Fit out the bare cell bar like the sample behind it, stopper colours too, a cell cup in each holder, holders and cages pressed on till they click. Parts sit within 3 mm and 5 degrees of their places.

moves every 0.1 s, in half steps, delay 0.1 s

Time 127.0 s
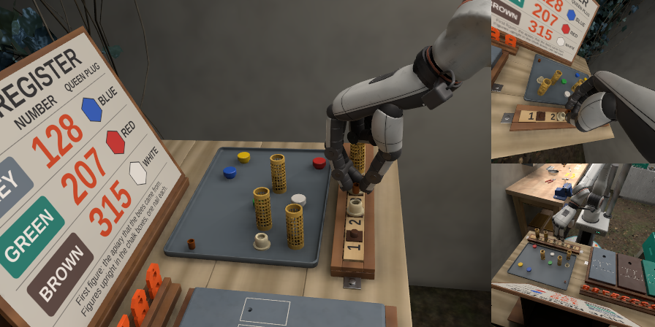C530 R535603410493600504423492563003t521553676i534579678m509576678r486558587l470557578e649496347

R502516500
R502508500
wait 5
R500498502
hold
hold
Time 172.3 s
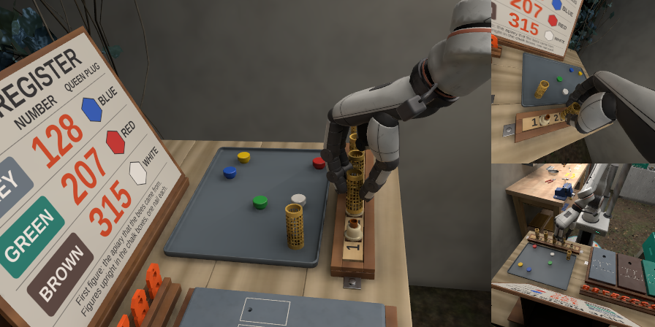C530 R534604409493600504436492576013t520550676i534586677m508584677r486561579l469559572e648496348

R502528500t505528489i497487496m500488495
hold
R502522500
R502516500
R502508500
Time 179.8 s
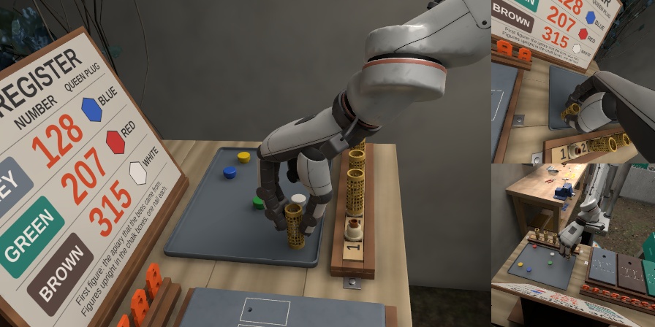C530 R510610399497600502425497566015t521548677i534584679m509585678r486557586l470557578e626497356

R502484500r499501496l500501497
R504466499500502500500t503526491i497486495m499488495r499501497l500501497
R520446497500506500500r499501498
R539436492500510500500t503527491r500502498l500501498
R563442489500518502500t503528490i497485495m500487494
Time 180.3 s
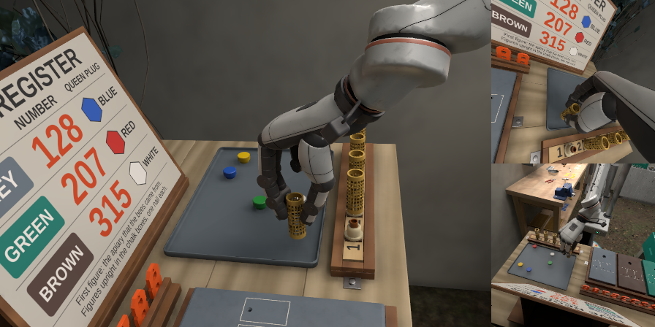C530 R511604398497600502426497568014t521549677i534584678m509584678r486558581l469559573e631496355

R583458486500524502500t504531488i497483494m499485493r500502499
R582482484500522500500
R565506486498518498500
R536524495498510498500
R512528498
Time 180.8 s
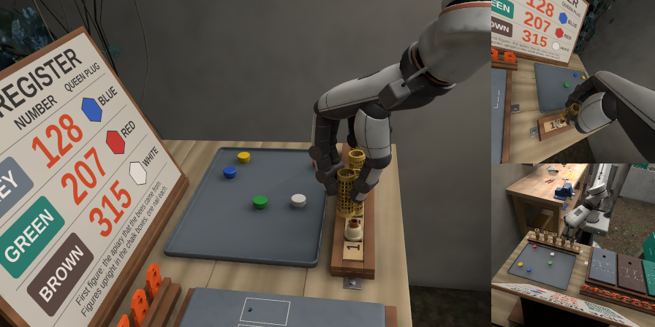C530 R530595395495600502440495580014t521549676i535584678m508584678r486561580l469560572e651496350

R502518500
R500506500
R502500500500500498500
hold
hold
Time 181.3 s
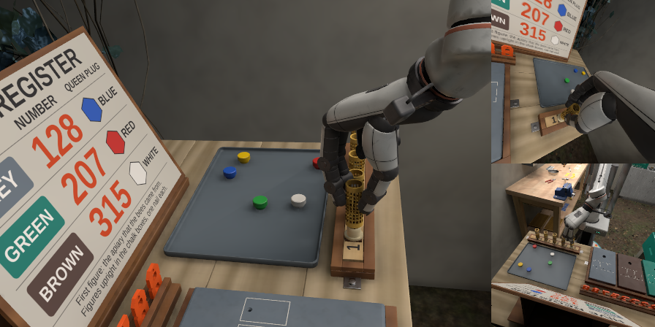C530 R531599394496600502441496581014t521549676i535584678m508584678r486561580l469560572e650496350

R500504502
R500508502500500502500
R500510500
R500510500
R500508500
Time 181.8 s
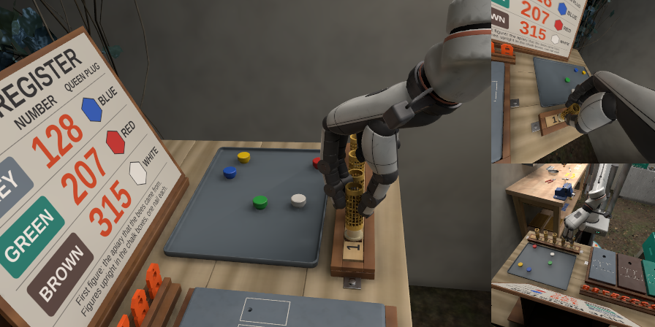C530 R531601394495600502441496581014t521549676i535584678m508584678r486561580l469560572e650496350

R502506500
hold
hold
hold
R500504502
R500508502
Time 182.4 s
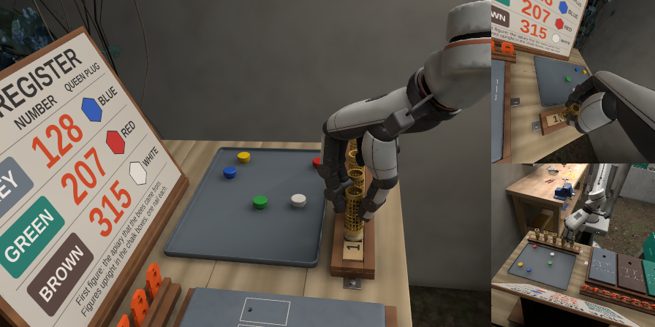C530 R531602394495600502441495581014t521549676i535584678m508584678r486561580l469560572e649496350

R502512500
R502510500i496482493
R500510500
R500514500
R502516500
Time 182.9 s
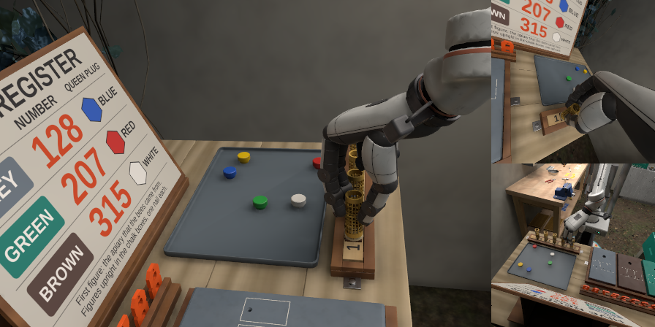C530 R531604394495600502441495581013t521549676i535584678m508584677r486561580l469560572e648496351

R502520502
R502524502
R502526502i496485494m500486494
hold
hold
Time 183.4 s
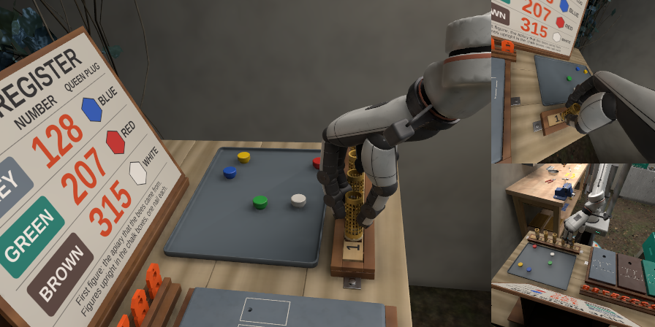C530 R531605394494600503441495580013t520548676i534583677m508583677r486561580l469560572e647496351

R504518499500502498500
R504512499
R504504501
R502498502
R502494502
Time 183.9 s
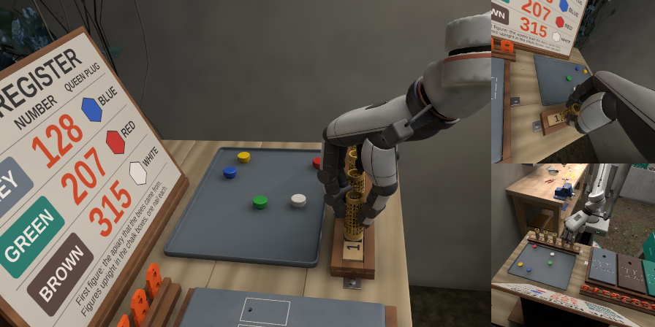C530 R531605394495600503441495581014t521548676i534583677m508584677r486561580l469560572e648496351

R502492500
hold
hold
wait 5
R500502500
Rt503524492i498488497m500489496
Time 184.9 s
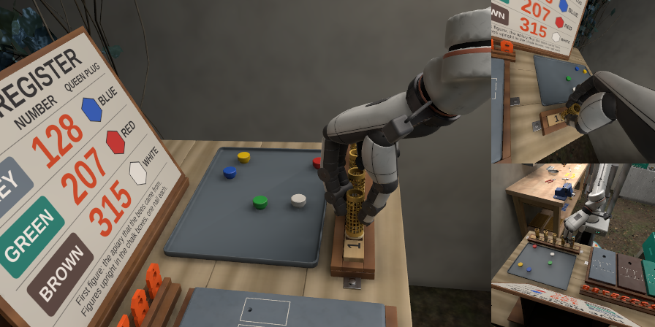C530 R531604394495600503441495581014t520548676i534583677m508584677r486561580l469560572e648496351

Rt501508498i499496499m500496499
Rt500499500i500500499m500501500
Rt500499500i500501500
Rt500499500i500502500m500502500
Rt500498500i500502500m500502500
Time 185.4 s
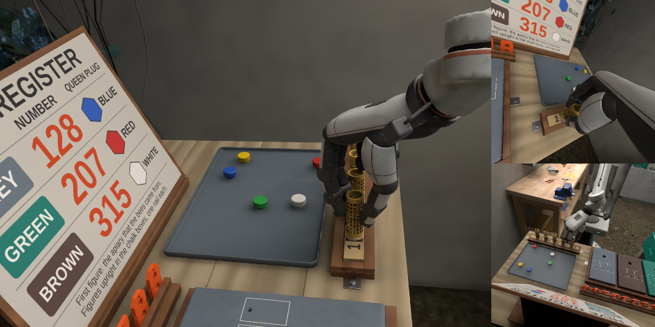C530 R531604394495600503441495581018t520546677i534585678m508585678r486561580l469560572e648496351

Rt500495500i499505500m500505500r500499502l500499502
R502500502t501496500m500505500r500496504
Ri500503500m501503500r500498508l501497507
Rr500499506l502496506
Rr500500504l501498507
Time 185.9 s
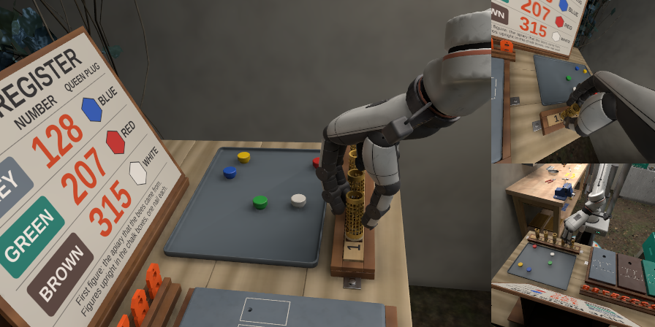C530 R531604395495600502442495581028t521542677i533590678m508591678r486557584l469558576e648496351

Rr500500503l500499505
Rr500500503l500501504
Rr500500503l501500502
Rr500500503l501500501
R500496500r500500503
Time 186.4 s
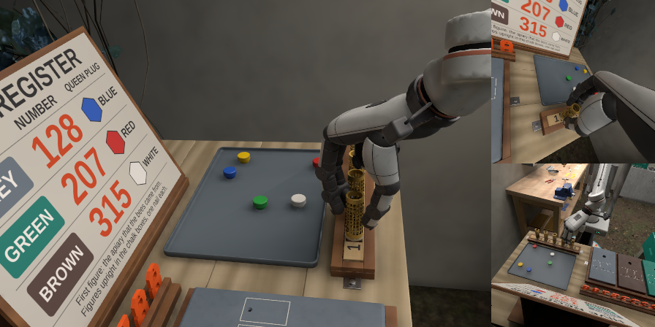C530 R531604395495600502442495581028t521541677i534591678m509591678r486557591l470556584e648496351

R500482500
R498464502
R490442512500498500500
R475434524500494498500t500501500
R450448546500490498500m500499500
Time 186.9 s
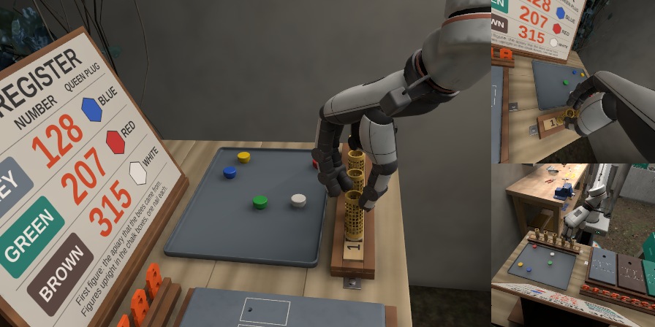C530 R529595396495600502441495580028t521541677i534591678m509591678r486557594l470555584e650496350

R431472565500488498500
R420492575500486498500
R418500577502486500500
R422508574502486500500
R424514572502486502500
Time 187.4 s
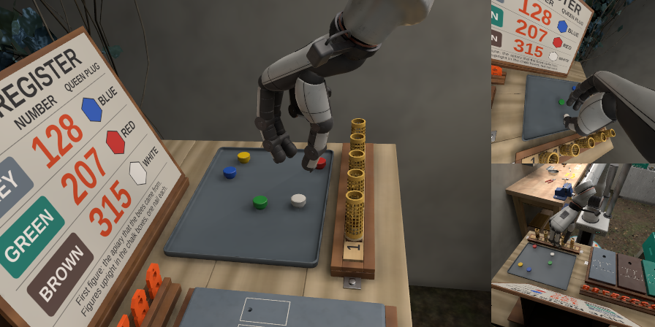C530 R510590413498600501431498572027t521542677i534591678m509590678r486557594l470555584e632496355

R436528560502488502500
R454540545503492504500
R477540524
R495530507
R502516500
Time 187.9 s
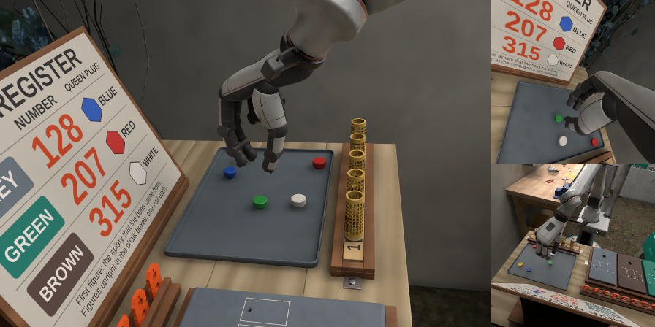C530 R497598425498600501425498566027t521542677i534591678m509590678r486557594l470555584e614500364

R502504500500500502500
R502500500
hold
hold
hold
hold
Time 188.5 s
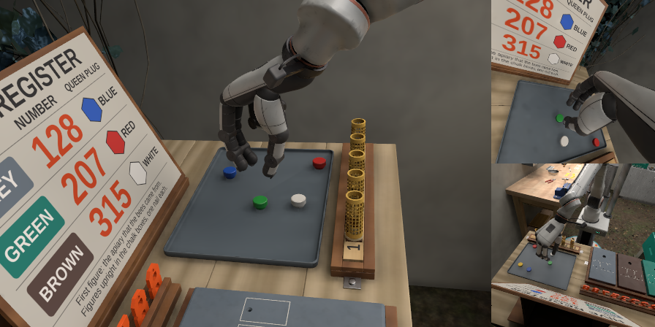C530 R497600425497600502425497566027t521542677i534591678m509590678r486557594l470555584e613500365

hold
R504498499
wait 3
R502512498
R502528498
R502546498
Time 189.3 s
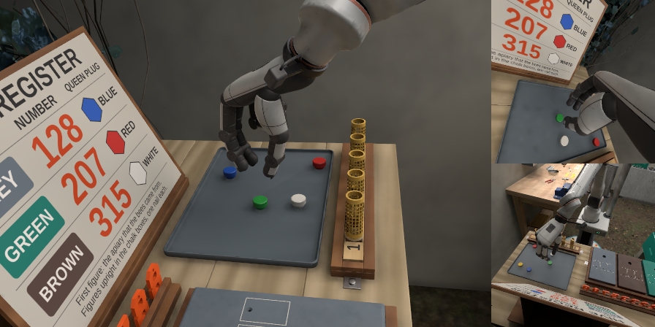C530 R497601425497600502425497566027t521542677i534591678m509590678r486557594l470555584e613500365

R502554500500500500500
R502554500
R502544500
R502530500502500500500
R502520500
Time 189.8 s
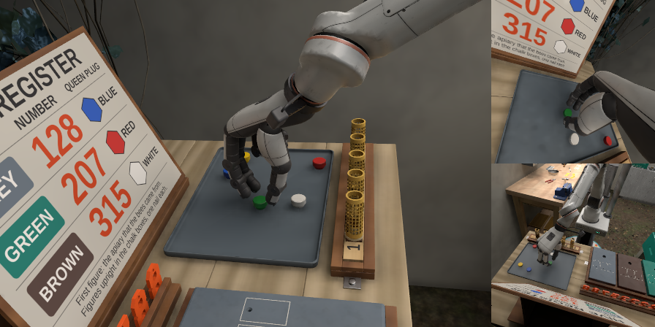C530 R497614425498600501425497566027t521542677i534591678m509590678r486557594l470555584e608502367

R502508498
hold
hold
Rt500503500i500498500m500498500
Rt500506500i500495500m500495500
hold
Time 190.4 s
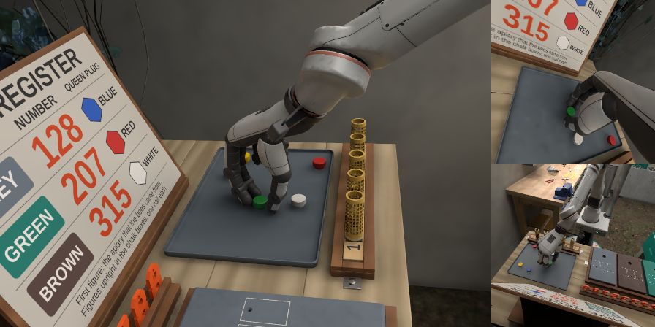C530 R497617425498600502425497566026t521543677i534590678m509590678r486557594l470555584e607503367

Rt500502500i500499500m500499500
Rt501506498i499499499m500499499r500500499l500500499
Rt501510496i499496498m500497498r500500496l500500496
Rt501512496i499494498m500495498l501501496
Rt501510497r500500496l501501496
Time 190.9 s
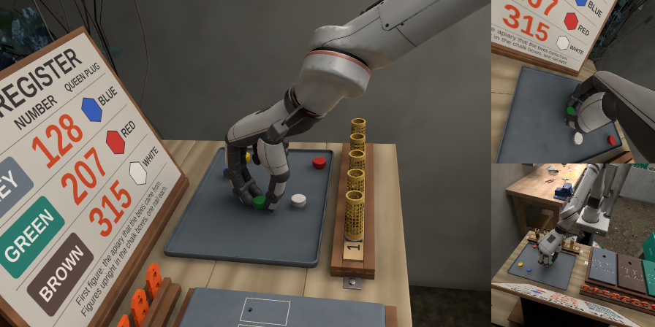C530 R497617425498600502425497566017t522548676i533588678m509587677r486557592l470556583e607503367

Rr499500496l501501496
Rr499500496
Rr500501496l500501497
R502496502r500501496l500501497
R502484502
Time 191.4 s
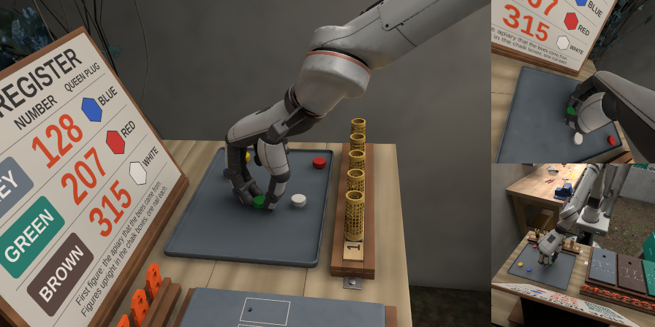C530 R497617425498600502425497566017t522549676i534587677m509586677r486557585l470557577e607503367

R507468503r500501496l500501497
R522450511
R540438522500502500500
R558438534t500509498r499502499l500501499
R571442542500504500500
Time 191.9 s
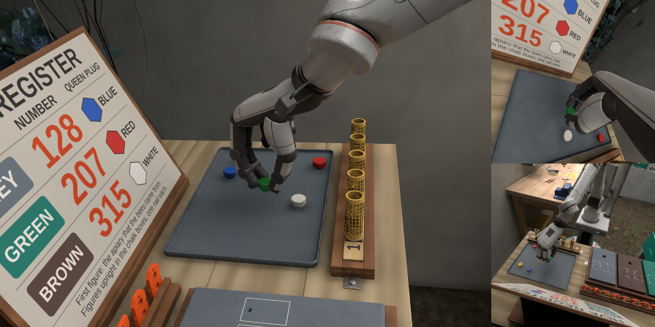C530 R501607427498600502426497567017t522549676i534587677m509586677r486559581l469559573e613500365

R580450547
R584454548500504498500
R584458550500504498500t501511497m499495498r500501499
R586462550500504498500
R587464552500504498500
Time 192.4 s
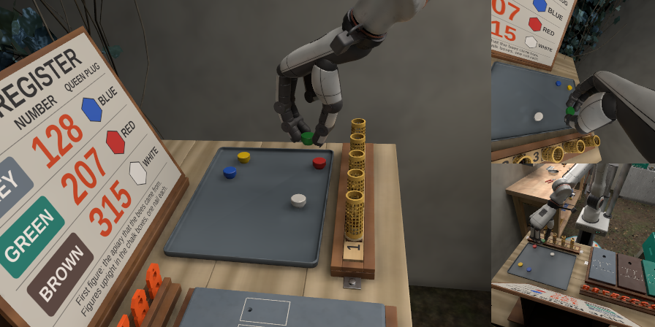C530 R522594440497600503428496569017t521549676i534587677m509586677r486560580l469560572e628497361

R584470550500504498500
R575486543500504498500
R560502536
R535514521
R513522506
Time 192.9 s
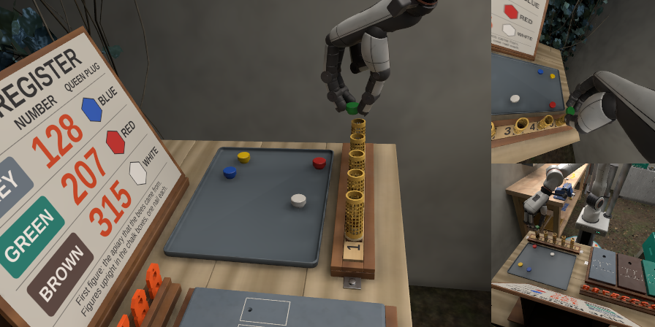C530 R542589452497600502430496571016t521549676i534587677m508586677r486561579l469560572e635496357

R502516500
hold
hold
hold
hold
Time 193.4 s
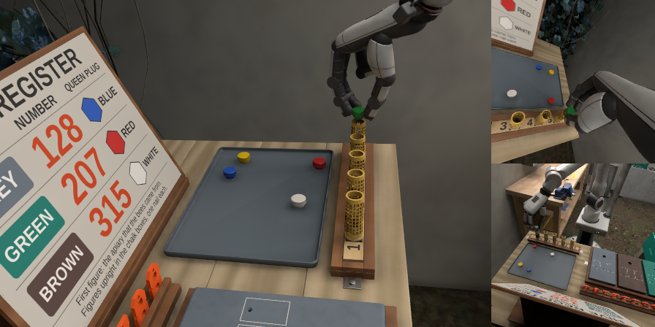C530 R544592453498600502430497571016t521549676i534587677m508586677r486561579l469560572e635496357

hold
R500504498502502498500
R497510496
R497512496
R502512500
R502510500t500510497
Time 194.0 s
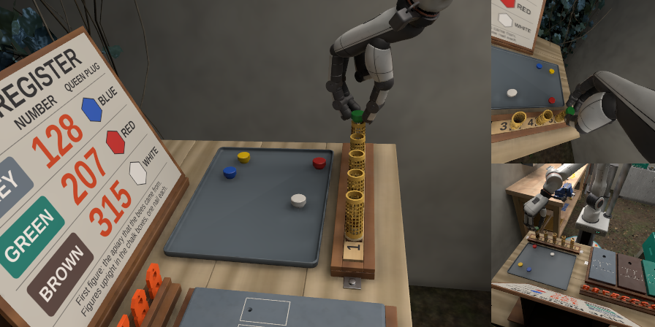C530 R543594453499600503431497572016t521549676i534587677m508586677r486561579l469560572e634496358

R502508500
hold
hold
Rt500507498i499495499m500496499
Rt500502500i500498500m500499500
Rt500499500i500501500m500501500
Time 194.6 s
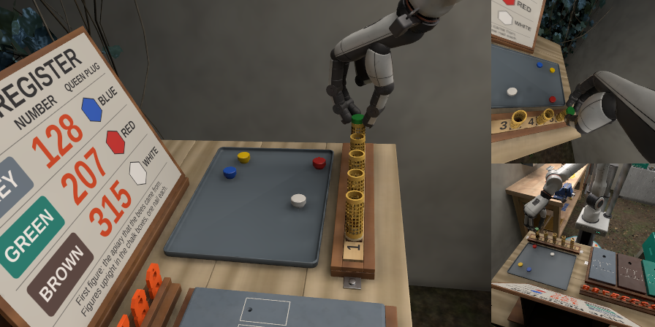C530 R543595453499600503431497572016t521549676i534587678m508586677r486561579l469560572e634496358

Rt500499500i500502500
Rt500499500i500502500m500502500
Rt500499500i500502500m500502500
hold
Rt500498500r500500501l500500501
Rt500497500i500499500r500499502l500499502
Ri500499500m500501500r500497509l501497507
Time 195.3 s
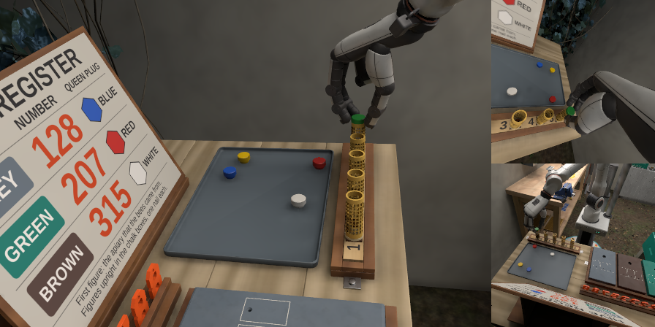C530 R543596453499600503431497572022t521546676i534590678m508589677r486561580l469560572e634496358

Rt501498500i500500501r500498506l502495507
Ri500501500l501498507
Rr500498505l500501504
R500496498l500501504
R500486500
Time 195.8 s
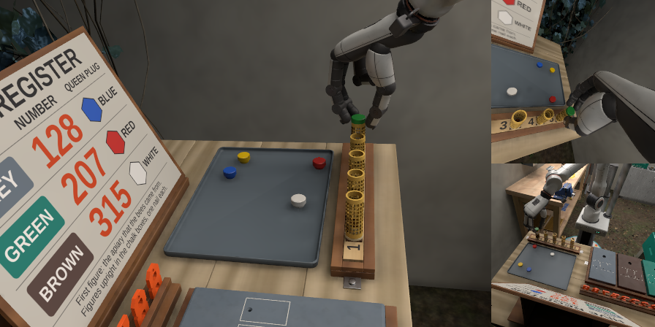C530 R543596453499600503431497572026t521543677i534590678m508590677r486558588l469556582e634496358

R494472501r500500503
R475462506500498500500r500501502l501499501
R449458512
R426472519500496500500
R410488522
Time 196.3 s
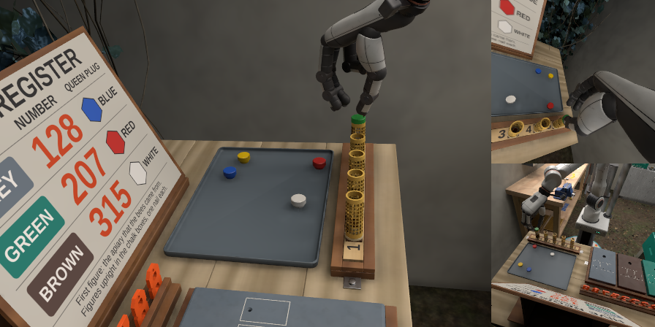C530 R538588454499600503430497571026t521543676i534590678m508590677r486557593l470555585e632496360

R404500522498496502500
R403504525501496504500
R403510525501496504500
R406512522501496504500
R408518522501496504500
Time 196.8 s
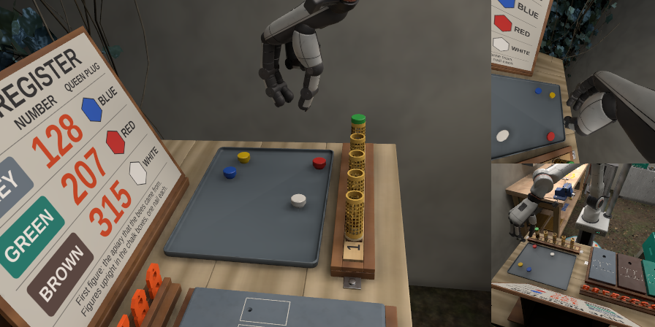C530 R512588460499600502427498569026t521543676i534590678m508590677r486557593l470555585e615501374

R410524522503496504500
R430534517
R451540511
R477536506501498506500
R494528501
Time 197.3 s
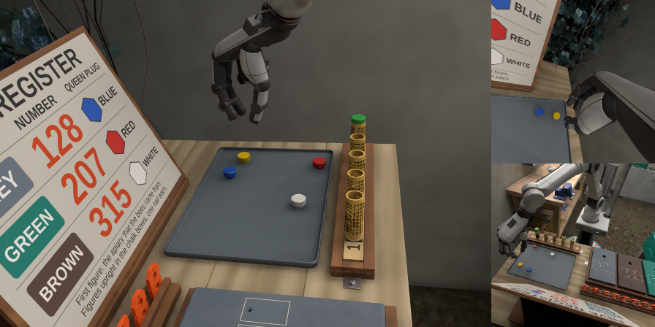C530 R491596465499600502426498567026t521543676i534590678m508590677r486557594l470555585e599511384

R504514499
hold
hold
hold
hold
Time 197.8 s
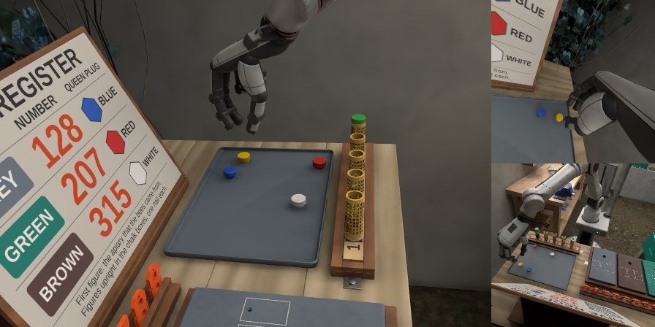C530 R490600466497600502425496566026t521543676i534590678m508590677r486557594l470555585e598512385

R500512498
R500528498502502498500
R500546498
R500554498
R502554498
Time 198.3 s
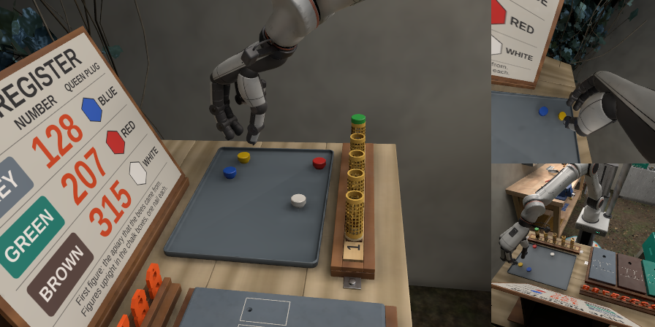C530 R489607466498600502426497567026t521543676i534590678m508590677r486557594l470555585e597513385

R502542498
R504530497
R502518500
R502506500
hold
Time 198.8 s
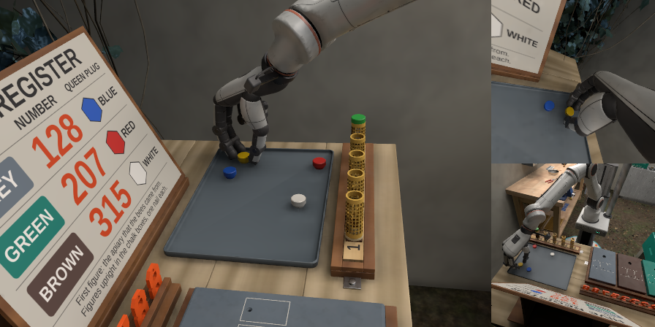C530 R489617466498600502426497567026t521543676i534590678m508590677r486557594l470555585e595515387

hold
Rt500502500i500498500m501498500
Rt500505500i500496500m501496500
Ri500496500
Rt500501500i499500500m500501500
Rt500504498i499499499m499499499r500500499l500500499
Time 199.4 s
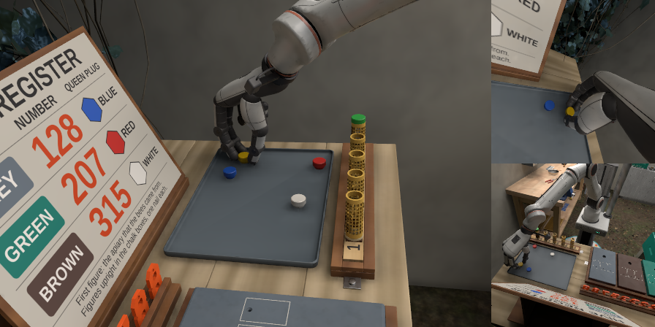C530 R489617466498600503426497567020t521546677i534587678m509587678r486557594l470555585e595516387

Rt501509497i499496498m499496498r500500496l501500496
Rt500507498i500496499m500497499
Rr500500496l501501496
Rr500500496l501501496
Rm500497499r500500496
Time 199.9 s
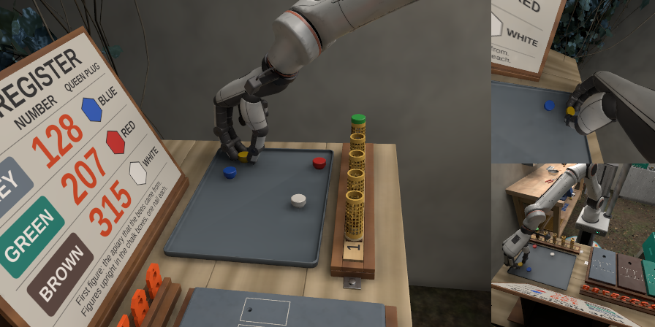C530 R489617466498600503426497567017t521548676i534587677m509587677r486557589l470556580e594516387

Rr500501496l500501497
R502496500t501506498i499497499r500501496l500501497
R504482497t501507498m500496499r499501496l500501497
R507466495r499501497l500501497
R524450486r499502498
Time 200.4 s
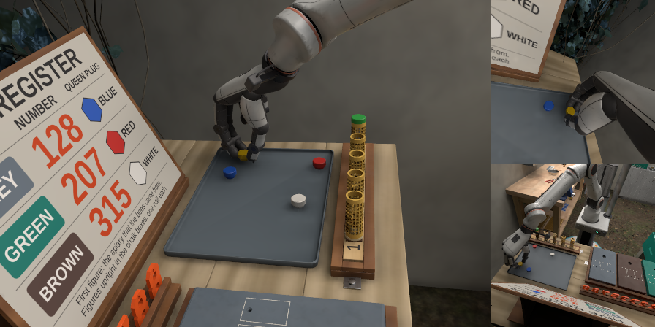C530 R490614465498600503426497567017t522548675i533586677m509586677r486557582l470558575e595515387

R543442477500502500500i500497499r500502498l500501498
R564438466t500507498l500501499
R577444458498502500500t500508498i500496499m499495498r500502499
R584454453498504498500t500509498r499502499
R586460453
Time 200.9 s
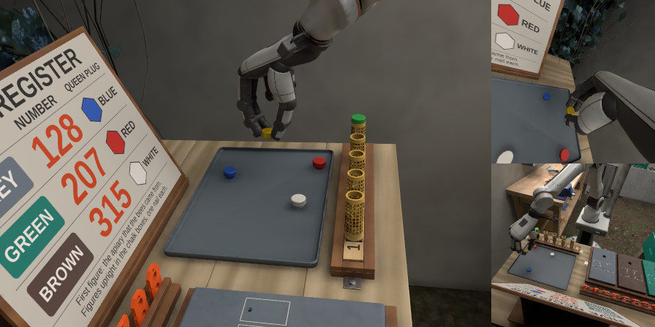C530 R505600458496600503427495568016t522549675i534585677m509586677r486560580l469559572e608505377

R588462452498502498500
R592464450498504498500
R592466450
R590470450497502496500
R580480456497502496500t499508498m500494498
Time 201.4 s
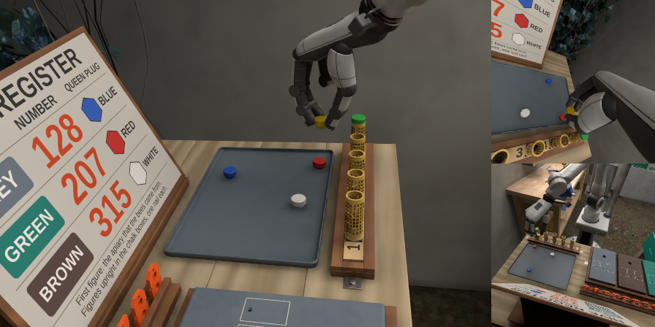C530 R529591445496600504429495570015t522549676i534585677m508586677r485561580l469559572e630496360

R567492464
R541510478497502496500
R515520492
R502516500497500496500
R502506500t499505499i500499500m500495498
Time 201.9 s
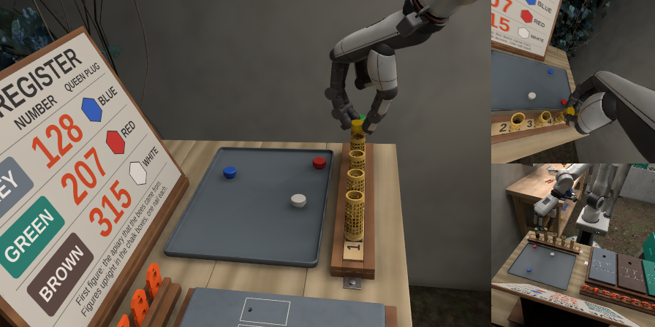C530 R540592438497600503430496571015t522549676i534584677m508586677r485561580l469559572e641496350

hold
hold
Rt499506498
hold
hold
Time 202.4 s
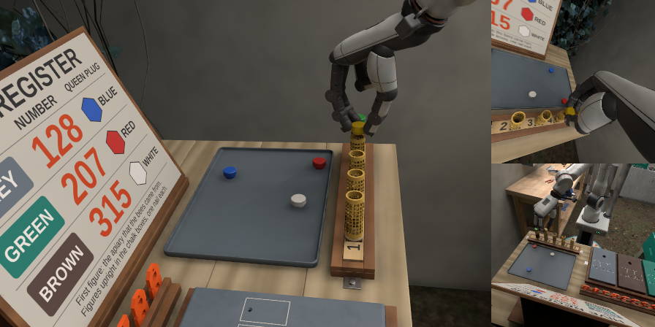C530 R541592438498600502430497571016t521548676i534585677m509586677r485561580l469559572e640496351

hold
hold
R498500500
hold
hold
hold
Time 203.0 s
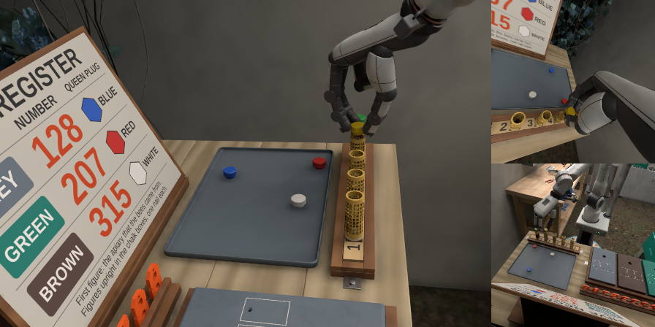C530 R540592438498600502430497571017t521548676i534586678m508586677r485561580l469559572e640496351

R500502500
R498508498498500500500
R498512498
R500510500
R502508500
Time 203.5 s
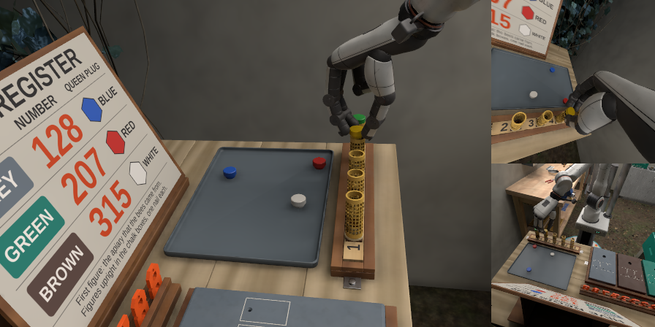C530 R540594438498600501430498571017t521548676i534586678m508586677r485561580l469559572e639496352

R502508500t501507498
hold
hold
hold
Rt500503499i499499499m500498499
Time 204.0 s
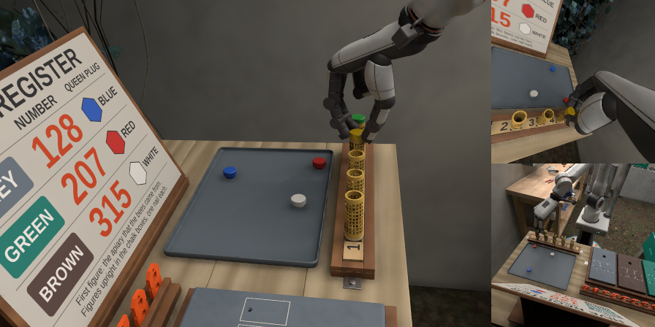C530 R540595438498600501430497571017t521548676i534586678m508586677r485561580l469559572e639496352

Rt499500500i500499500m500499500
Rt500499500i500501500m500501500
Rt500499500i500502500m500502500
Rt500498500i500503500m500503500
Rt500499500
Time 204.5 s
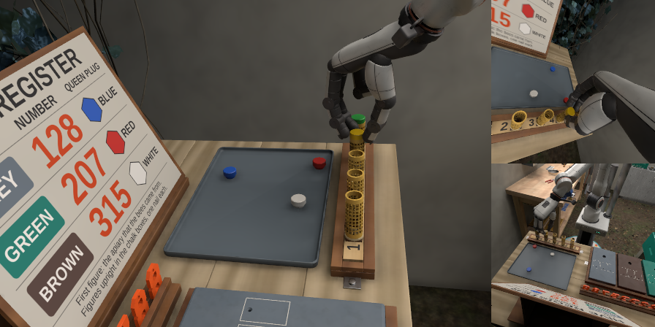C530 R540595438498600501430497571021t521545676i534588677m508587677r485561580l469559572e639496352

Ri500501500m500501500
hold
hold
R500484500500496500500
R498470502500492500500r501500500l499500500
R497466507500482500500t500499500r501498505l500498503
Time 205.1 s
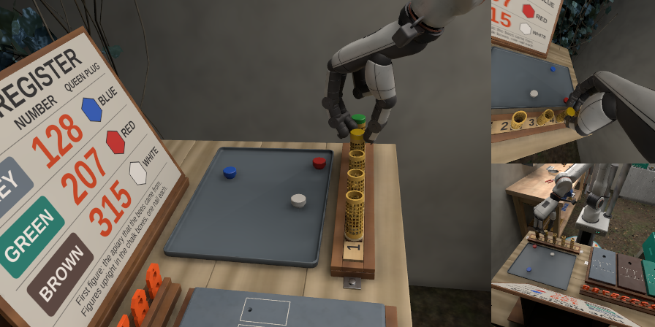C530 R540594438498600501429498571023t521545676i534589677m509589677r485561580l469559572e639496352

R494474511500470500500i500501500m500501500l501497505
R492482513500464500500r500496506l501497508
R492490513500464500500t501499500r499498507l501500505
R492494511498466502500r499499506l501500504
R492496511498466502500r500501505l501500502
